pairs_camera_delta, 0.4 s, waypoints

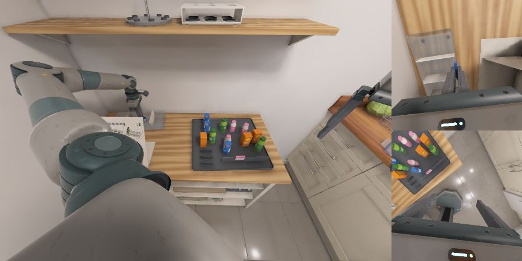R 389 43 315, 0 68 73, 71 52 -48, 128. L -368 -83 892, 0 69 73, 8 72 -68, 8. Base. Head 45 47. Camera 717, 0 -68 -73

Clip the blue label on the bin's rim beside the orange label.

R: position x=+0 y=+0 z=+0 | L: position x=-8 y=+14 z=+17 rotation rx=+0.4 ry=-0.3 rz=+0.2 grip=-8 | base forward=+0 left=+0 turn_left=+0.0 | head pan=-0.2 tilt=+0.0
